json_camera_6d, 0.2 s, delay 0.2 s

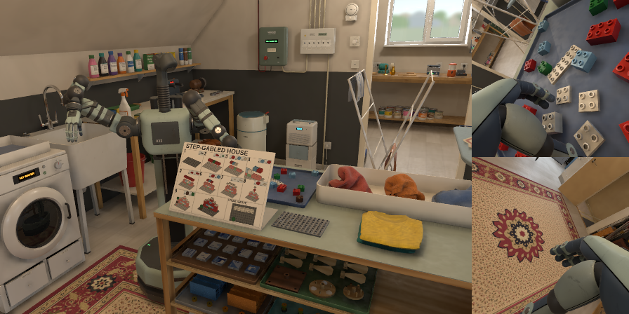R -700 -90 1635, 2 95 32, 11 31 -94, 81, tips 13 -10 103, 18 89 104, 3 90 105, -11 90 102. L 62 87 1775, 2 94 33, -81 20 -54, 68, tips 13 2 105, 19 -78 106, 5 -78 105, -8 -34 55. Base. Camera 701, -2 -95 -31
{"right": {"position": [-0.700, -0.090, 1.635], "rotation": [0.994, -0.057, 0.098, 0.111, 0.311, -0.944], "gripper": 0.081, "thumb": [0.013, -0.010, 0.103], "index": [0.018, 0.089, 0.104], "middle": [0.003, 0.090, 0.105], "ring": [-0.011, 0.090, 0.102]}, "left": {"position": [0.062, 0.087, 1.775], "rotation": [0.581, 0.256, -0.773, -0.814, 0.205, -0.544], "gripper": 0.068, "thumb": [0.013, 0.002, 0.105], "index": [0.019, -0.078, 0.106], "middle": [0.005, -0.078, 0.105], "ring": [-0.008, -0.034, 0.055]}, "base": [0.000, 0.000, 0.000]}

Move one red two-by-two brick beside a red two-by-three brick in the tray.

{"right": {"position": [-0.699, -0.090, 1.635], "rotation": [0.994, -0.056, 0.098, 0.111, 0.310, -0.944], "gripper": 0.081, "thumb": [0.013, -0.010, 0.103], "index": [0.018, 0.089, 0.104], "middle": [0.003, 0.090, 0.105], "ring": [-0.011, 0.090, 0.102]}, "left": {"position": [0.125, 0.069, 1.824], "rotation": [0.370, 0.295, -0.881, -0.929, 0.134, -0.345], "gripper": 0.047, "thumb": [0.013, -0.010, 0.104], "index": [0.020, -0.069, 0.105], "middle": [0.005, -0.068, 0.105], "ring": [-0.008, -0.034, 0.055]}, "base": [0.000, 0.000, -0.001]}
